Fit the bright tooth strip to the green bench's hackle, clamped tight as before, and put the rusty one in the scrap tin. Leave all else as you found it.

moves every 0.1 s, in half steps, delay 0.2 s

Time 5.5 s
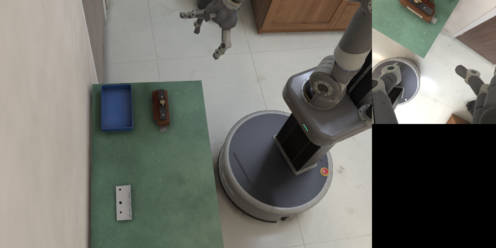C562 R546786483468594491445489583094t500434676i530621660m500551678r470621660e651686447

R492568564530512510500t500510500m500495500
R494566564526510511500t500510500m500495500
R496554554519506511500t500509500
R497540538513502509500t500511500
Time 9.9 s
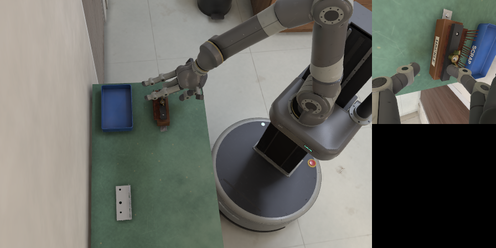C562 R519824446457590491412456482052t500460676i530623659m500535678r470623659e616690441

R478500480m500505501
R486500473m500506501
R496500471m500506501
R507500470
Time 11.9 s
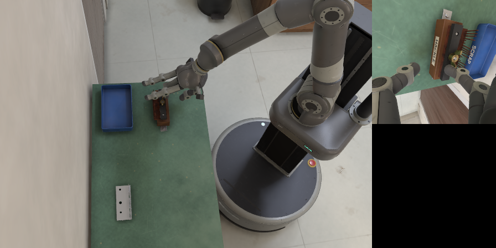C562 R519824446457590491412456482047t500460676i530623659m500531677r470623659e616690440

R478500480m500508501
R485500474m500509502
R494500470m500509502
R504500469m500508501
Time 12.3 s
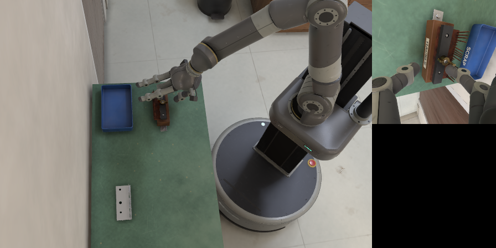C562 R514824443457590491412456482050t500460676i530623659m500534677r470623659e612691440

R514500470
R521500476
R525500483m500499500
R529500494m500496500
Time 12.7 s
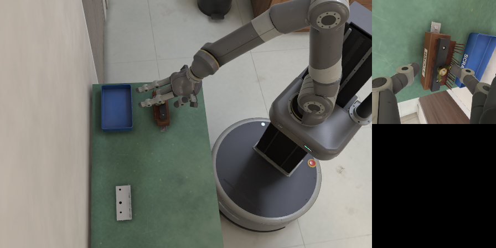C562 R515824437457590492412456483060t500460676i530623659m500543679r470623659e612690438

R530500502m500494499
R526500511m500493499
R521500519m500491499
R515500526m500490499
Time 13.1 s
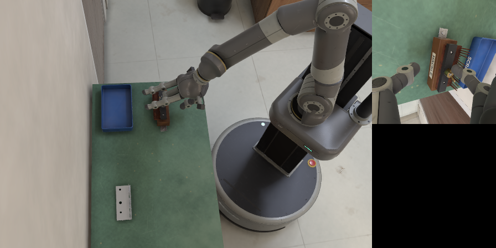C562 R521824437457590492412456482061t500460676i530623659m500545679r470623659e617689436

R508500529m500490499
R498500530m500491499
R486500530
R479500524
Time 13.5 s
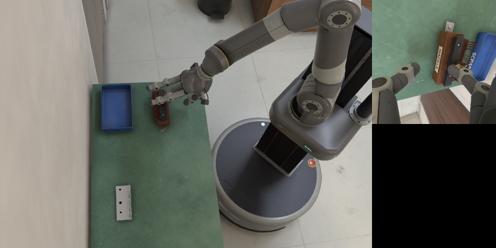C562 R524824442457590491412456482053t500460676i530623659m500536678r470623659e619688437

R474500515m500501500
R473500505m500503500
R472500498m500505500
R474500489m500506501
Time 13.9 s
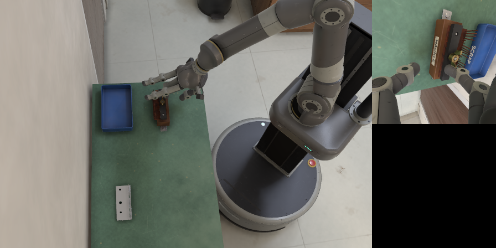C562 R519824446457590491412456482047t500460676i530623659m500531677r470623659e616689440

R477500480m500508501
R487500475m500509502
R495500473m500510502
R499498480m500509502
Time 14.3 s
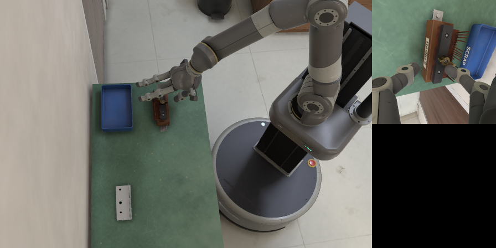C562 R514824444457590491412456483049t500460676i530623659m500533677r470623659e612691440

hold
R503500496
Rm500501500
hold
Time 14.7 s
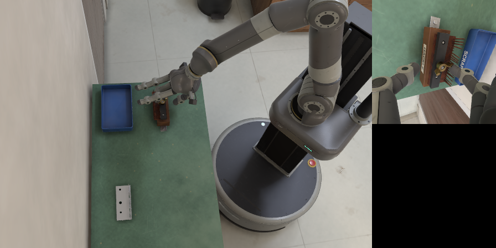C562 R514824441457590492412456483058t500460676i530623659m500541679r470623659e612690438

R503500492m500499500
R506500481m500498499
R513500478m500497499
R521500480m500496499
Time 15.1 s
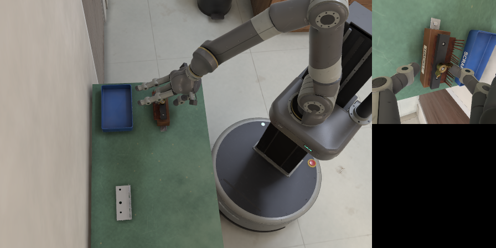C562 R514824440457590491412456483058t500460676i530623659m500542679r470623659e612690438

R526500489
R529500496m500495499
R528500506m500494499
R525500514m500493499
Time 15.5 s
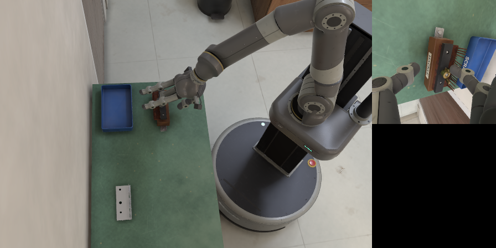C562 R519824436457590492412456482058t500460676i530623659m500542678r470623659e615689436

R518500522m500492499
R512500528
R502500530
R493500530m500496500
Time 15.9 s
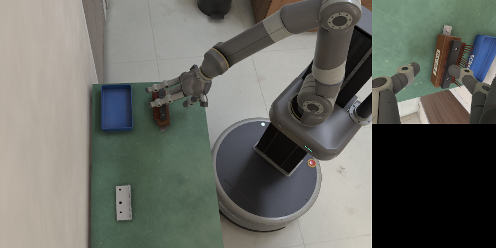C562 R524824439457590491412456482054t500460676i530623659m500538678r470623659e619688436

R484500526
R479500520m500501501
R474500511m500503501
R471500501m500505501
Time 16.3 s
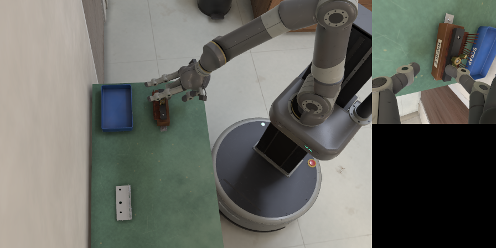C562 R522824445457590491412456482048t500460676i530623659m500532677r470623659e618689438

R470500493m500506501
R475500486m500507501
R480500479m500508501
R488500472m500509501
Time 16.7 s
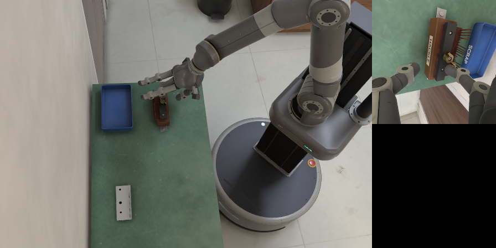C562 R516823445457590491412456482048t500460676i530623659m500532677r470623659e614690440

R496500471m500508501
R505498470m500507501
R515498472
R524500477m500501500
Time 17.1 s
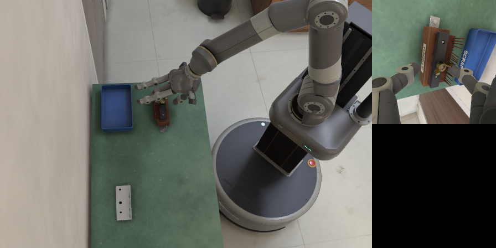C562 R514824440457590492412456483057t500460676i530623659m500540679r470623659e612691438

R529502485m500498499
R529500496m500495499
R528500506m500493499
R525500514m500492499
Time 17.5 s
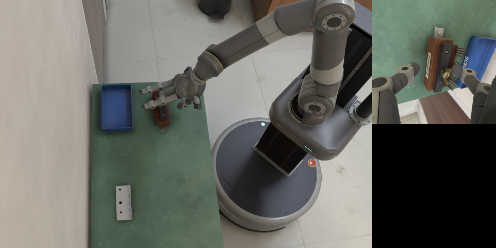C562 R519823436457590492412456482062t500460676i530623659m500545679r470623659e615689436

R520500521m500490499
R514500527m500489499
R504502529m500489499
R493500530m500492499
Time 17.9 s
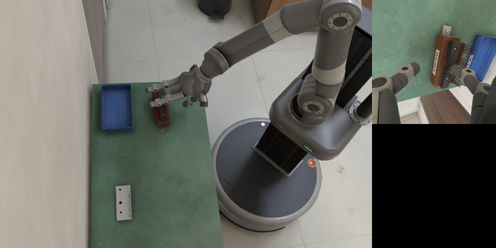C562 R523823439457590491412456482058t500460676i530623659m500541678r470623659e619688436

R489500526
R488500517m500499500
R487500509m500503501e491504513
R485500505m500505501
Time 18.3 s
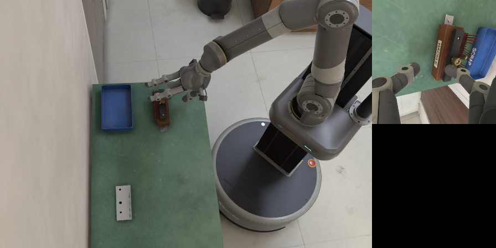C562 R522823445457590491412456482048t500460676i530623659m500531677r470623659e618689438

R488500504m500507501
Rm500507501
R497500499m500508501
Rm500508501
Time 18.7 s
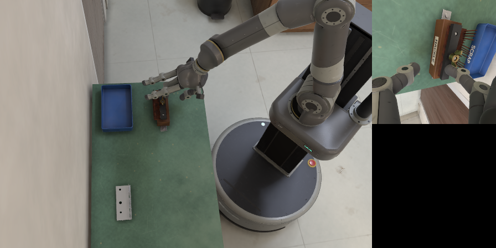C562 R520823446457590491412456482049t500460676i530623659m500532677r470623659e617689440

hold
Rm500501500
Rm500498500
R499492498498502501500
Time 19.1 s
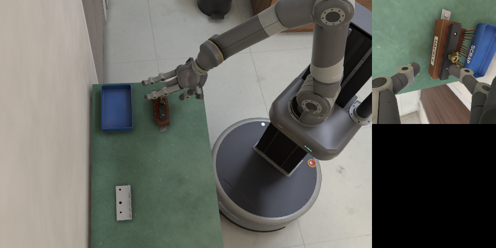C562 R520823446457590491412456482056t500460676i530623659m500540678r470623659e616689440

R499476498496508500500
R496468497489520497500
R489478492478536493500
R484490490473550491500
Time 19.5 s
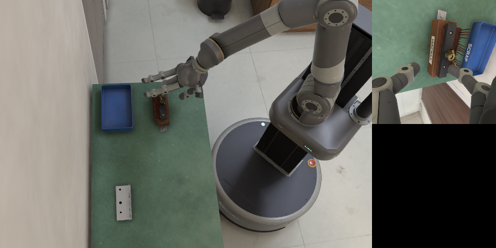C562 R519820445457590491411456488055t500460676i530623659m500538678r470623659e618689439

R482494491470556490500
R484492490470556489500
R482492491470556489500
R482494491470556489500
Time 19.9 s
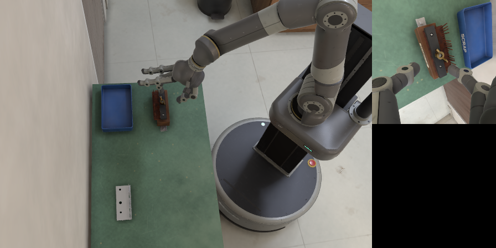C562 R516817443459591488412464531054t500460676i530623659m500538678r470623659e617689437

R483492488471558488500
R484492490472556489500
R484494490474554489500
R485500492477546489500
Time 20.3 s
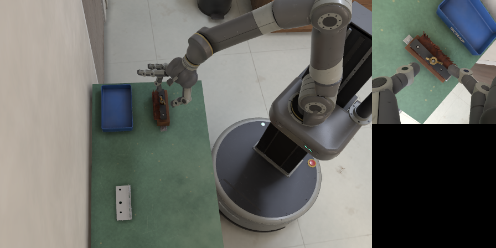C562 R512815441462591485433484572054t500460676i530623659m500538678r470623658e614690436

R490514494486530494500
R496522497494516496500
hold
R500504500
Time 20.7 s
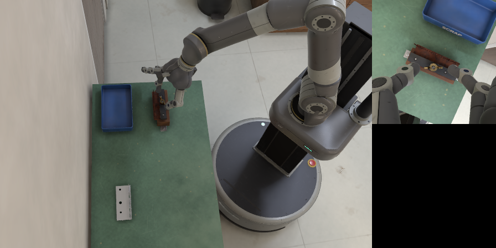C562 R510817440463591483456499590054t500460676i530623658m500538678r470623658e610691436

hold
hold
R500502500498494501500t500505500i500502498m500495500r500502498
R498504501498490501500
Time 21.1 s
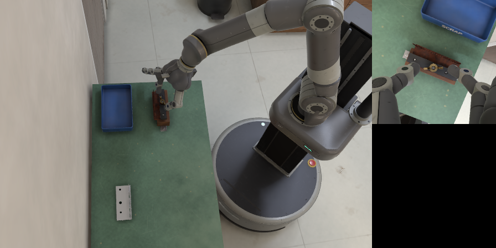C562 R510818440463592483457500590054t500460676i530623658m500538678r470623658e609691436

R498508501500490500500t500505500m500495500
R497512499500494500500t500505500i500502498m500495500r500502498
R500508500t500505500m500495500
R501502502500498500500t500505500m500495500
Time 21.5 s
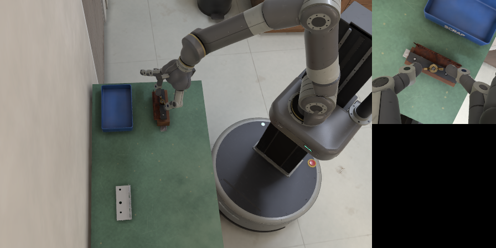C562 R509820439464591480452500588045t500465676i530622659m500533678r470622659e608692438

Rt500505500m500495500
Rt500499500m500495500
Rt500502499i500502498m500496499r500502498
R500500500t500504499i500499501m500494498r500499501
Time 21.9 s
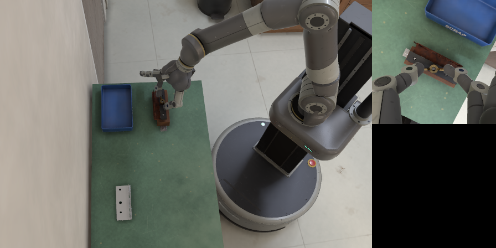C562 R509820440465591480451500587036t500469676i530622660m500528678r470622660e607692438

Ri500496503m500495498r500496503
Rt500506499i500495504m500495498r500495504
Ri500495504r500495504
Rt500505499i500494504m500494499r500494504
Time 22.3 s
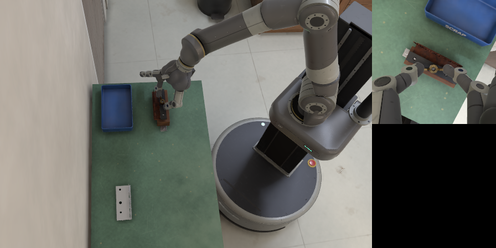C562 R509820440465591480451500587036t500469676i530619662m500527678r470619662e607692438

R500496500t500504499
R500476500
R500454496500502500500i500495503m500493498r500495503
R495446478500506500500i500494504r500494504
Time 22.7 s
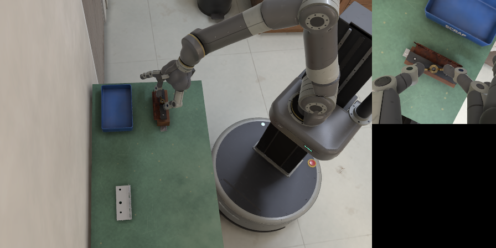C562 R509820440465591480451500587035t500469676i530612667m500528678r470612667e607692438

R490452454500510500500
R482474424502514499500
R478498404501518497500
R474510396500522500500
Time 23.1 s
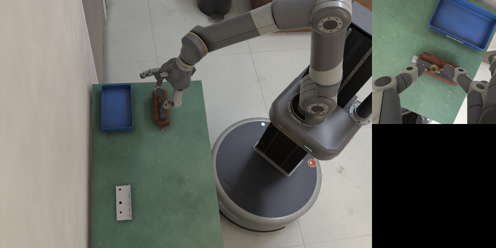C562 R508809433463591482456500590035t500469676i530606671m500528678r470606671e613690434

R476514396500522500500
R477512393500522500500
R475512394499522503500
R476516396499522503500
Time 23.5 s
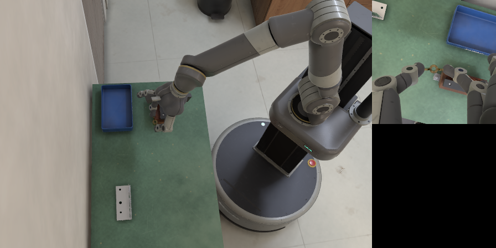C562 R503811410462592488471500596035t500469676i530606671m500528678r470606671e610691426

R479520401499522503500e469520444
R482544421498518501500
R488566450498512501500
R495576478
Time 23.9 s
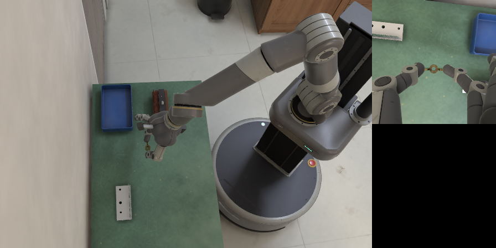C562 R497816387460591495487500599035t500469676i530606671m500528678r470606671e604694414

R499570494
R501552502
R502532504
R501514502
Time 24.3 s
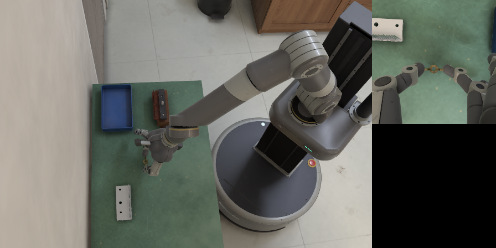C562 R496831382460591496490500600035t500469676i530606671m500528678r470606671e595700405

hold
hold
R500500500m500494498
Rt500495503i500503498m500503502r500503498
Rt500473507i500509494m500520505r500509494
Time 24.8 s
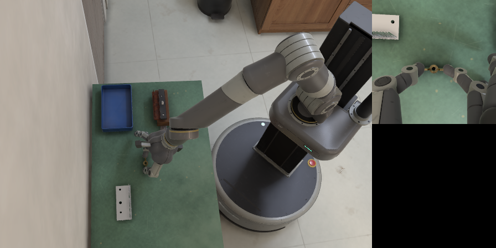C562 R496834383459591496490501600035t500469676i530606671m500528678r470606671e592702404

Rt500455505i500514490m500545504r500514490
Rt500449499i500515489m500550500r500515489
Rt500459494i500511491m500537497r500511491
Rt500478494m500525494
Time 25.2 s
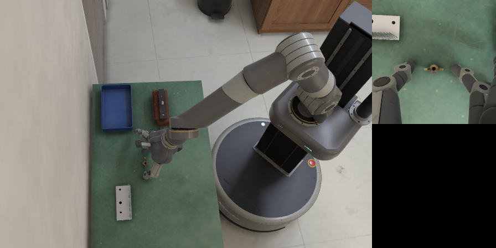C562 R496834383459591495490501600092t500440683i530616664m500555684r470616664e593702404

Rt500488496
Rt500493497i500504496r500504497
R500496500t500500498i500504497m500498499r500503497
R500476500t500504499m500495500
